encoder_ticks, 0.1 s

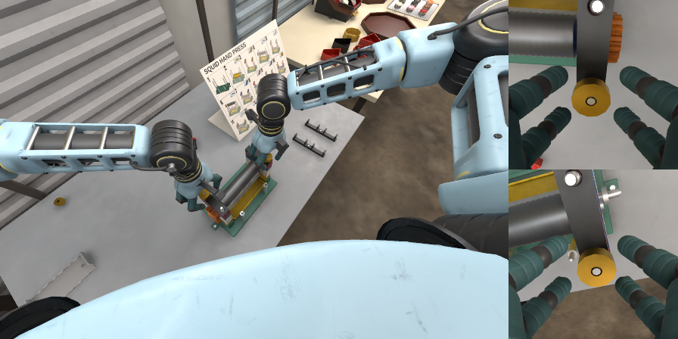R joints 103 36 -118 114 92 -67 139, 405 -113 182, 0 0 -100, 45 -89 0, 36, tips 19 -26 131, 19 26 131, -19 26 131, -19 -26 131. L joints 91 37 -106 128 -99 77 -135, 327 82 183, 0 0 -100, -68 73 0, 37, tips 19 27 131, 19 -26 132, -19 -26 131, -19 25 131. Torso joints 841. Base. Camera 118 -13 672, 46 -10 -88, -21 -98 0
3225,2457,700,3349,3093,1285,3626,36,19,-26,131,19,26,131,-19,26,131,-19,-26,131,3084,2467,839,3503,919,2925,509,37,19,27,131,19,-26,132,-19,-26,131,-19,25,131,841,0,0,2048

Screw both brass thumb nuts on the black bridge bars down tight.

3229,2454,696,3349,3093,1288,3323,42,19,-28,131,19,29,131,-19,28,131,-19,-29,131,3066,2472,854,3502,910,2937,807,40,19,29,131,19,-29,132,-19,-29,131,-19,28,131,841,0,0,2048
